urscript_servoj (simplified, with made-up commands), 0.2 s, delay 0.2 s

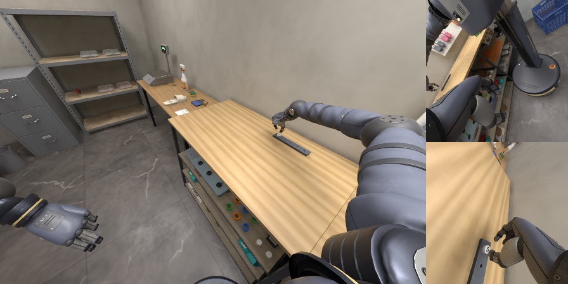R joints 100 66 -120 60 86 -35 -4, 617 -641 64, -1 -34 -94, 100 -2 0, 12, tips 16 27 124, 16 64 125, 6 43 73, -10 40 65, -21 39 58. L joints 77 71 -82 114 121 -79 -90, 379 246 78, 8 -6 -99, 59 81 0, 39, tips 15 -20 124, 24 -74 126, 6 -74 125, -10 -40 66, -21 -39 60. Torso joints 665. Base. Head -22 40. Camera 129 -33 536, 71 -29 -64, -38 -93 0
right: servoj([1.7469, 1.1476, -2.0979, 1.0391, 1.5071, -0.6176, -0.0612])
right: rq_move(224)
right: set_thumb([0.016, 0.027, 0.124])
right: set_index([0.016, 0.064, 0.125])
right: set_middle([0.006, 0.043, 0.073])
right: set_ring([-0.010, 0.040, 0.065])
right: set_little([-0.021, 0.039, 0.058])
left: servoj([1.3451, 1.2311, -1.4396, 1.9821, 2.1114, -1.3834, -1.5673])
left: rq_move(152)
left: set_thumb([0.015, -0.020, 0.124])
left: set_index([0.024, -0.074, 0.126])
left: set_middle([0.006, -0.074, 0.125])
left: set_ring([-0.010, -0.040, 0.066])
left: set_little([-0.021, -0.039, 0.060])
set_torso([0.665])
set_base([0.000, 0.000, 0.0000])
set_head([-0.3848, 0.6969])

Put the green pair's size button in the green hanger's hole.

right: servoj([1.7198, 1.1390, -2.0797, 0.9905, 1.5509, -0.6061, -0.1207])
right: rq_move(209)
right: set_thumb([0.014, 0.024, 0.124])
right: set_index([0.015, 0.069, 0.125])
right: set_middle([0.006, 0.043, 0.074])
right: set_ring([-0.010, 0.040, 0.066])
right: set_little([-0.021, 0.039, 0.060])
left: rq_move(151)
left: set_index([0.024, -0.074, 0.125])
left: set_ring([-0.010, -0.040, 0.067])
left: set_little([-0.021, -0.039, 0.059])
set_head([-0.3836, 0.6969])
